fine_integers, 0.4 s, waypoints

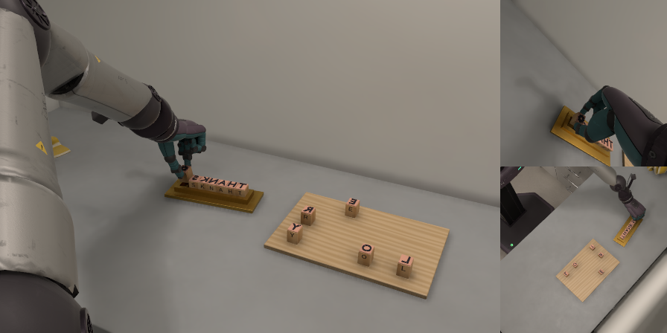R 727 317 60, 14 -7 -99, 99 11 13, 10, tips 16 29 124, 15 62 126, 7 45 63, -10 43 56, -22 42 50. Base. Camera -42 -206 589, 78 38 -50, 43 -90 -2
72666,31717,5960,20033,22277,634,960,1636,2877,12443,1526,6208,12559,674,4466,6257,-1031,4286,5557,-2205,4201,5043,0,0,0

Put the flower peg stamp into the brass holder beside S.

72330,31546,4933,20084,22345,559,0,1725,3793,12232,1661,5244,12291,671,4467,6248,-1066,4237,5590,-2163,4200,5035,-12,-8,0
